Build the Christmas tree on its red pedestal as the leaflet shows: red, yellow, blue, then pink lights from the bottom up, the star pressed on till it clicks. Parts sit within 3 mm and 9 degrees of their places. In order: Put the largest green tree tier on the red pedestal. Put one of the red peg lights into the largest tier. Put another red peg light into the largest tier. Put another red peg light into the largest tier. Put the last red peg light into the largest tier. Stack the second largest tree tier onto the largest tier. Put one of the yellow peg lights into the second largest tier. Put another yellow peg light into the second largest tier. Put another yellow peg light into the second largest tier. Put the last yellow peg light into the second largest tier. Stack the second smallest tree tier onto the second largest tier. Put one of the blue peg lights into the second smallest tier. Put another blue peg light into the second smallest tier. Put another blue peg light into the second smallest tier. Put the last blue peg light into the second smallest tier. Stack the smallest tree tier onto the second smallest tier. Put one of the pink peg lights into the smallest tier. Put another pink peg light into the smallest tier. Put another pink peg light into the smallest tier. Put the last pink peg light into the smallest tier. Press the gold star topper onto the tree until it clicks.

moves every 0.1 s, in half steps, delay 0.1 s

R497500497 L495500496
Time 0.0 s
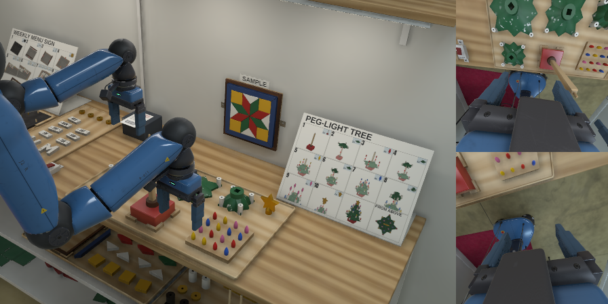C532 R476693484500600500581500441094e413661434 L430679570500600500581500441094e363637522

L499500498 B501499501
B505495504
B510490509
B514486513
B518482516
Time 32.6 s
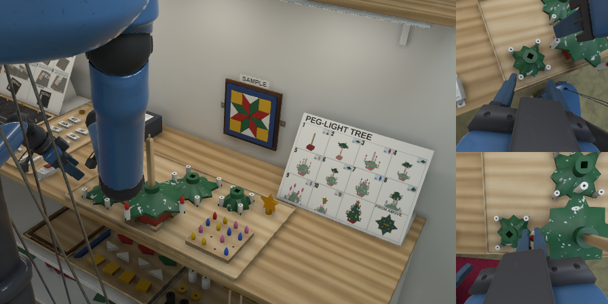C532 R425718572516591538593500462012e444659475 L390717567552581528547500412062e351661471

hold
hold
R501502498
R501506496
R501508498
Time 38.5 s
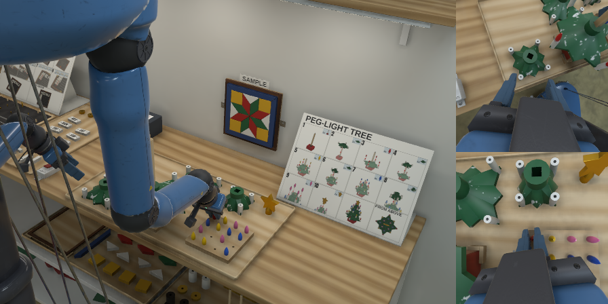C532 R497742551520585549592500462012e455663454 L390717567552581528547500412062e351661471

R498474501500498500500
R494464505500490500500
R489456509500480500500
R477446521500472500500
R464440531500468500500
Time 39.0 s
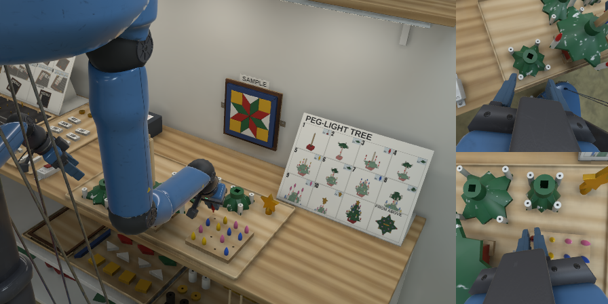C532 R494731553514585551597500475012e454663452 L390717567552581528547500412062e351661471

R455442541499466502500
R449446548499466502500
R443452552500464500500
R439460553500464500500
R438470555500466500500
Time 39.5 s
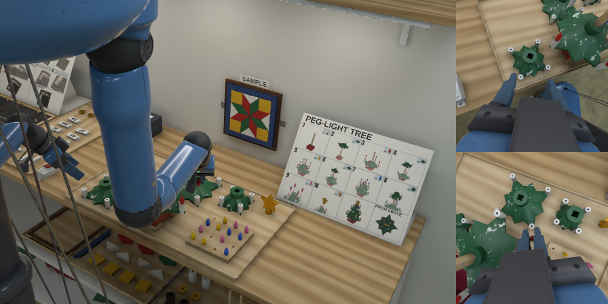C532 R480717566496585553600500509012e456663460 L390717567552581528547500412062e351661471

R438480555499466502500
R439490551499464502500
R444500548502466501500
R456506535502470501500
R473508521500476500500
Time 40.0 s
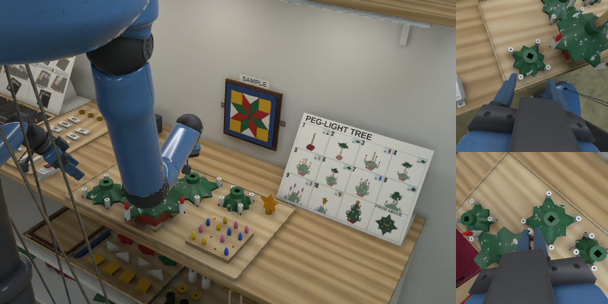C532 R464715580479585549592500540012e458660473 L390717567552581528547500412062e351661471

R487510509500486500500
R496508501500494500500
R498504499
hold
hold
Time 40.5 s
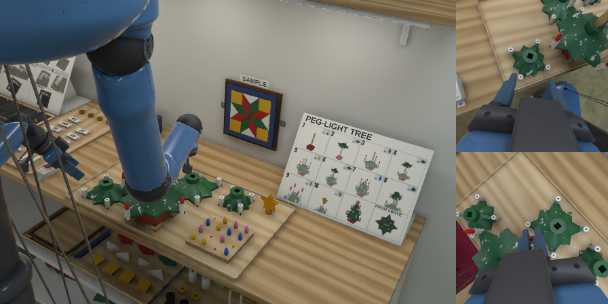C532 R462717581476585547589500546012e459660475 L390717567552581528547500412062e351661471

hold
R500502500
R498504499
R498508499
R500510500
R500510500
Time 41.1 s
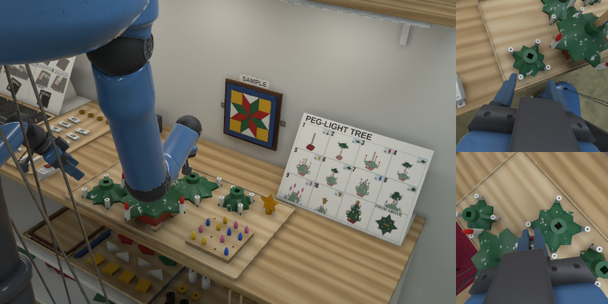C532 R462719581476585547589500546012e459660476 L390717567552581528547500412062e351661471

R500512500
R501512498
R502510499
hold
hold
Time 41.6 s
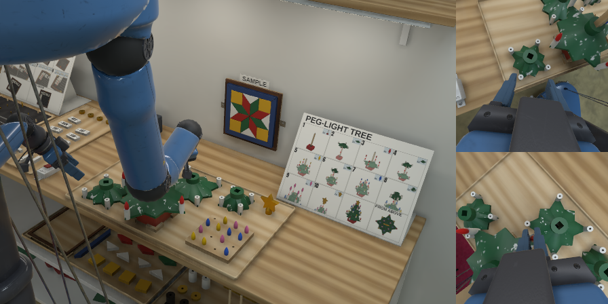C532 R462721581476585547589500546012e459660476 L390717567552581528547500412062e351661471

hold
R501500498500498500513
hold
hold
hold
hold
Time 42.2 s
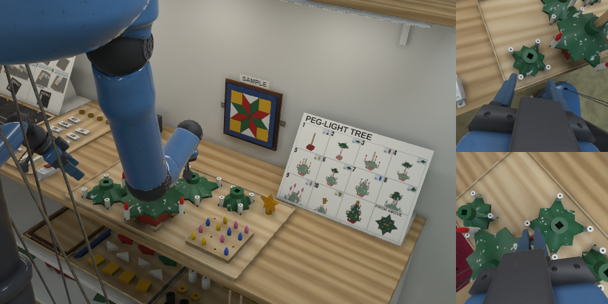C532 R462721580475585547588500547019e459660476 L390717567552581528547500412062e351661471

hold
R500490500
R501474496
R507460496501500502500
R514452502505498504500
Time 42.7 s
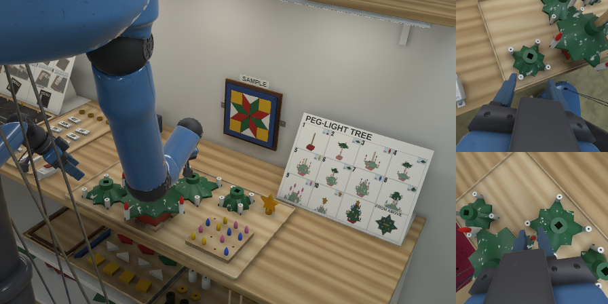C532 R463718580475585547588500547025e459660475 L390717567552581528547500412062e351661471

R530456519507494504537
R550472544510490507500
R555500554512490508500
R543532546512490508500
R527556531511490505500
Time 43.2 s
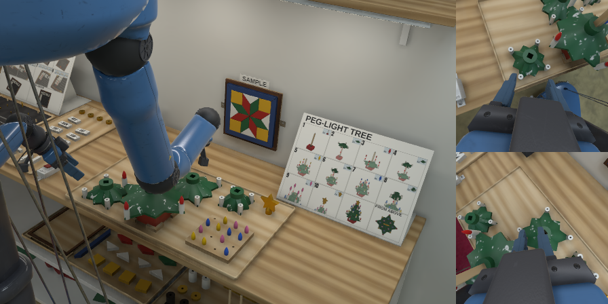C532 R473712589467578552585501553035e466656485 L390717567552581528547500412062e351661471

R513568520509492505500
R505562510505496504500
R502542501502498501500
R499522498
hold
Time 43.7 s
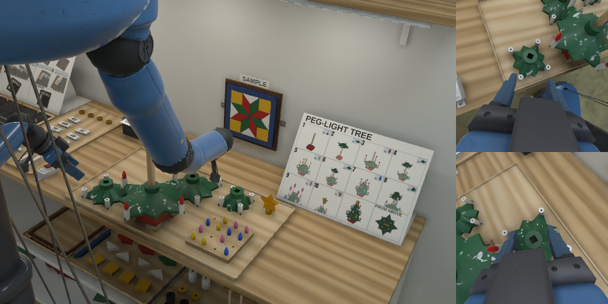C532 R476726593461574555582501558062e471651493 L390717567552581528547500412062e351661471

R500502500
hold
hold
R499510498
R499522496
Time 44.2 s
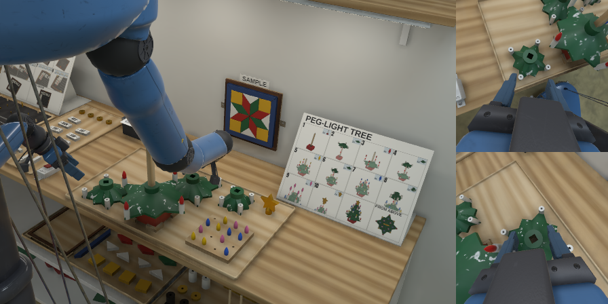C532 R476727593461574555582500558062e471651494 L390717567552581528547500412062e351661471

R499528498
R500530500
R500526500
R501518498
hold
